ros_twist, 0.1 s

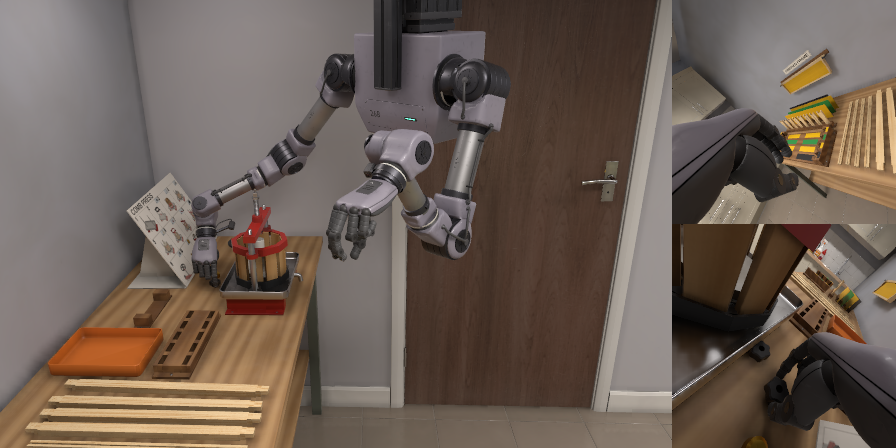R 372 -504 21, 0 0 -100, 58 82 0, 19, tips 15 22 124, 22 68 126, 5 44 74, -11 40 66, -27 37 60. L 509 288 410, 29 6 -95, -96 0 -29, 22, tips 15 -28 124, 22 -66 126, 5 -65 125, -11 -40 66, -27 -37 60. Base. Camera 1119 972 815, -61 -71 -36, -75 66 -3

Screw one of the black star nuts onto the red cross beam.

right_twist: {linear: {x: 0.000, y: 0.005, z: -0.005}, angular: {x: 0.01, y: 0.04, z: 0.00}}
right_gripper: {position: 0.003}
right_thumb: {thumb_x: 0.005, thumb_y: 0.116, thumb_z: -0.029}
right_index: {index_x: -0.010, index_y: -0.109, index_z: -0.039}
right_middle: {middle_x: 0.000, middle_y: 0.000, middle_z: -0.015}
right_ring: {ring_x: 0.001, ring_y: -0.002, ring_z: -0.022}
right_little: {little_x: 0.001, little_y: 0.000, little_z: -0.021}
left_twist: {linear: {x: 0.000, y: 0.000, z: 0.000}, angular: {x: 0.00, y: 0.00, z: 0.00}}
left_gripper: {position: 0.022}
left_thumb: {thumb_x: 0.000, thumb_y: 0.000, thumb_z: 0.000}
left_index: {index_x: 0.000, index_y: 0.000, index_z: 0.000}
left_middle: {middle_x: 0.000, middle_y: 0.000, middle_z: 0.000}
left_ring: {ring_x: 0.000, ring_y: 0.000, ring_z: 0.000}
left_little: {little_x: 0.000, little_y: 0.000, little_z: 0.000}
cmd_vel: {linear: {x: 0.000, y: 0.000}, angular: {z: 0.00}}
